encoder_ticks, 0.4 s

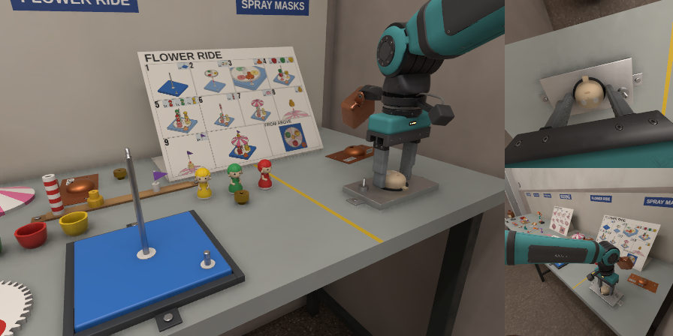R joints 15 11 100 0 68 -18, 727 -181 29, 0 0 -100, -5 100 0, 61. Camera 347 283 263, 85 -39 -36, -43 -90 -3
2222,2175,3189,2049,2825,1841,61

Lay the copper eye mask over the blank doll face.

2224,2173,3144,2050,2874,1794,61
